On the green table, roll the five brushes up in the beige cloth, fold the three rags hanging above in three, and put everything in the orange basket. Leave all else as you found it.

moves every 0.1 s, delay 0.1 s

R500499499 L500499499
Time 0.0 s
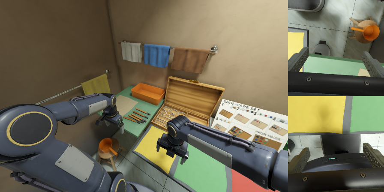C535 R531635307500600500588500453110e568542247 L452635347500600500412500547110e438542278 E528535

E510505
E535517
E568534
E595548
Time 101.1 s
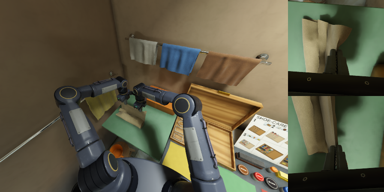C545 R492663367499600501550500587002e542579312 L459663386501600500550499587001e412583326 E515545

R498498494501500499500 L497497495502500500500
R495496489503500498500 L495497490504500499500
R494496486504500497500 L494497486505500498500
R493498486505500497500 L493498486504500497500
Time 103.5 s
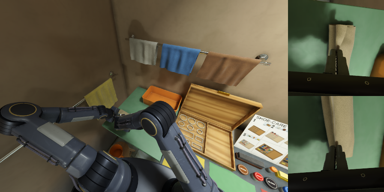C545 R480677347526585546543447574002e510569291 L447678365527585546542447573001e391576296 E515545

R500507497504500498500 L500506498504500498500
R500505498503500498500 L500505498504499498500e490516495
R500503498502500499500 L500503498e494510497
L501500499501500500500
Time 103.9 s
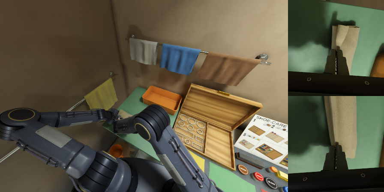C545 R480680346528582550541443571002e506572289 L447680365529581550540442571001e386582294 E515545

hold
hold
hold
hold
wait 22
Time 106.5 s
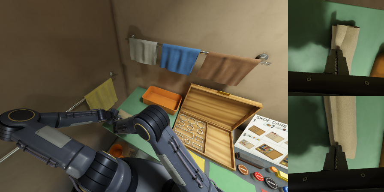C545 R479680346528582550541443571002e505572289 L447680365529581550541442570001e386583294 E515545

hold
hold
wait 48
R502494500498500501500 L501495499498500501500
R502488500496500502500 L502489500496500503500
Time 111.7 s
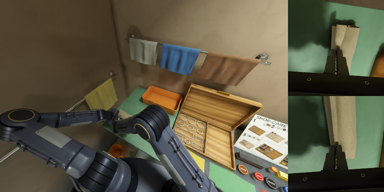C545 R480680346528582550541443571002e505572289 L447680365529582550541442571001e386583294 E515545

R503485502495500503500 L503485503495500504500
R504485504495500503500 L503484505495500503500
R505486506493500504500 L504485506493500504500
R506485508491500506500 L505485508491500505500
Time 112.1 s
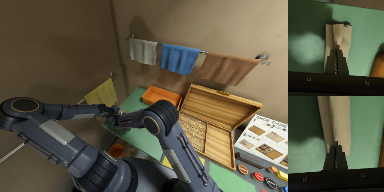C545 R480674348524587543543450575002e512568292 L448675367525586544543449575001e394572297 E515545

R508485511490500506500 L508485510490500506500
R509486512490500506500 L509486512490500506500
R511487515489500506500 L510486515490500506500
R512488518489500506500 L512487518489500506500
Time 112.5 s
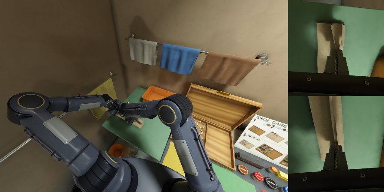C545 R483669353516594530547466581002e524567298 L451669372518594530547465581001e398571302 E515545

R513491519490500506500 L513490519489500506500
R513493519491500506500 L512493520490500506500
R512497518492500505500 L511497518492500506500
R512500517492500504500 L511500517493499505500
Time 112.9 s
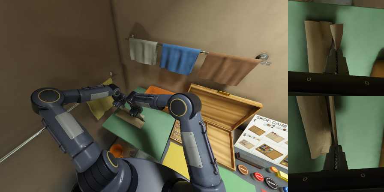C545 R488665361508598516549482585002e535570305 L456665380510598515550482585001e404575314 E515545

R511503515493500504500 L510502515494499505500
R510504515493500504500 L510503515494500504500
R510505515493500504500 L510505515494500504500
R510507514494500504500 L510506515494500504500
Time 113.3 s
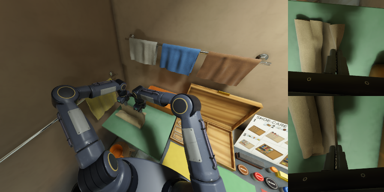C545 R492667368502600505550495587002e540578311 L460667387504600506550493586001e411580324 E515545

R510510514497500502500 L510510515496500503500
R511514515 L510513515
R510517515 L509517515e511521515
R508518513 L508517512501500500500e509520513
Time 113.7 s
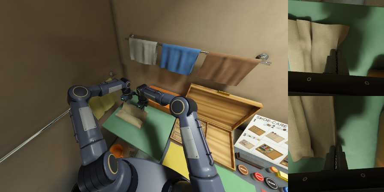C545 R496672375499600500550500587002e542586315 L464672394500600500550500587001e419587333 E515545

R506516509 L506516509
R505514506 L505514506
R504513504 L504513505
R503512503 L503512504
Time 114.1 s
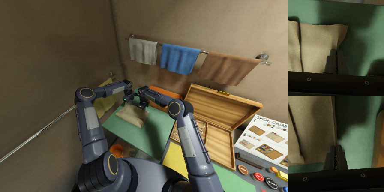C545 R499679379500600501550500587002e541593318 L466679398500600501550499587001e422594337 E515545

R503511502 L502511502
R502510501 L502510501
R501506499 L502505500
L501501499
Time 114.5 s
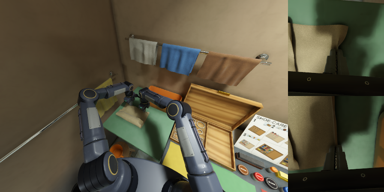C545 R499684381500600501550500587002e540597319 L467684399500600501550499587001e423597339 E515545

hold
R501499499
R501499499
R501500499500500500507 L500500499500500500507
R501503499 L501502499
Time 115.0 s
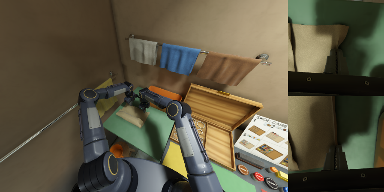C545 R499684381500600501550500587002e540597319 L467684399500600501550499587001e423598339 E515545

R501504498 L501503499500500500524
R501502498
hold
hold
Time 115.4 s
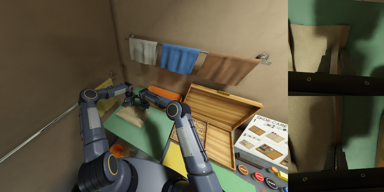C545 R499686380500600501550500587002e540598319 L467685399500600501550499587025e424598339 E515545

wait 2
L500495498500500500507
L500486497
L500478496500500500514
L500474494
